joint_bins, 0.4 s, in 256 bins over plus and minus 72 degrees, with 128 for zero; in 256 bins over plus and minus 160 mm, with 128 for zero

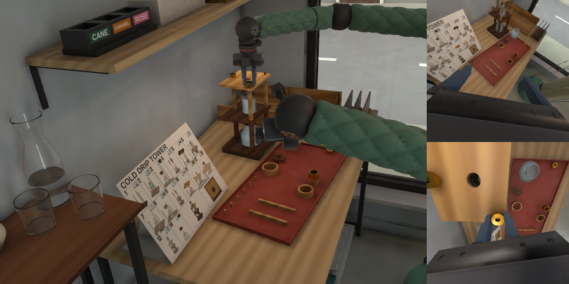R joints 92 30 -85 79 -90 96 -34, 922 -119 340, 1 0 -100, -99 11 -1, 25. L joints 92 77 -82 95 134 -73 -62, 760 486 431, 17 -75 -64, -97 -22 0, 110. Torso joints 752. Camera 710 1385 927, 21 -85 -49, -98 -20 -9

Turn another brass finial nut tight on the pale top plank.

128 128 128 128 127 128 213 24 128 128 128 128 128 128 128 255 129
